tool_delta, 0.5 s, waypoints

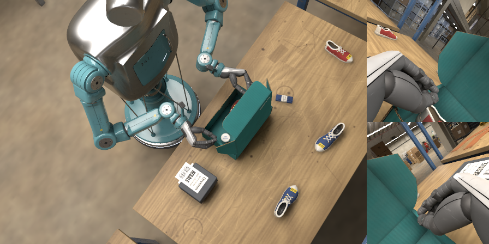R -54 1490 420, 97 21 -8, -8 0 -100, 0, tips 15 42 122, 22 52 125, 4 51 124. L 88 1490 616, 39 21 -90, -92 0 -40, 0, tips 15 -41 123, 21 -53 126, 5 -50 124. Base. Camera 2398, -11 94 31, 99 12 0

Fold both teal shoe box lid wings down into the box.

R544509438516482493534t500480502i500519500m500520501 L538425463484482507534t500519501i500481500m499479501 B500500500
